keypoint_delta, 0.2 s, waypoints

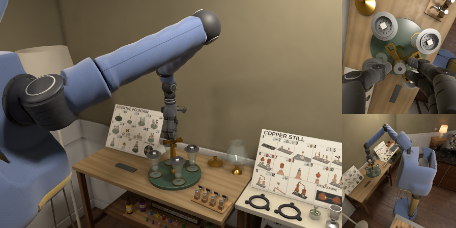R -32 644 1406, 0 100 -1, -32 -1 -95, 30, tips 0 -27 177, 15 26 179, -15 25 178. Base. Camera 891, -2 35 94, 100 6 0

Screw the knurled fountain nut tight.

R499500499478500508522500495t500501500i500500500m500500500 B500500500
